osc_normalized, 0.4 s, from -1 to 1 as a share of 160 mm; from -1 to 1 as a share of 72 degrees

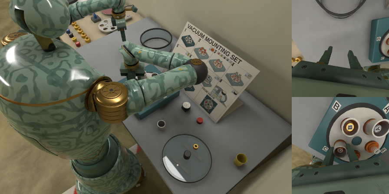R 342 -91 85, 1 1 -100, 51 -86 0, 38. L 530 120 166, 1 0 -100, -69 -72 -1, 50. Base. Camera -126 -537 842, 45 37 -81, 57 -82 -6

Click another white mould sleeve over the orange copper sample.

[0.000, 0.002, -0.003, -0.006, 0.000, 0.000, 0.10, 0.000, 0.000, 0.000, 0.000, 0.000, 0.000, 0.09, 0.000, 0.000, 0.000]
